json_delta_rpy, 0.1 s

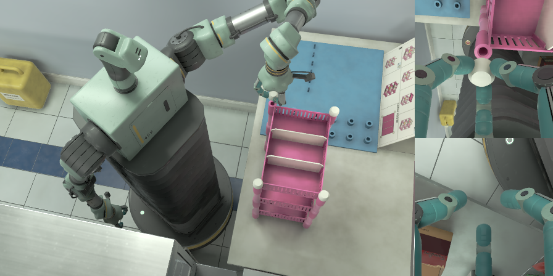R -71 -290 479, -3 7 -100, 89 46 0, 40, tips 0 -28 147, 24 14 147, -24 14 147. L 330 273 1297, 0 0 -100, 88 -47 0, 20, tips 0 15 145, 17 -10 146, -17 -10 146. Base. Camera 657 -257 2428, -32 25 -92, 75 65 -8

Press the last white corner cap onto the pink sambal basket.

{"left": {"grip": 0.15}}
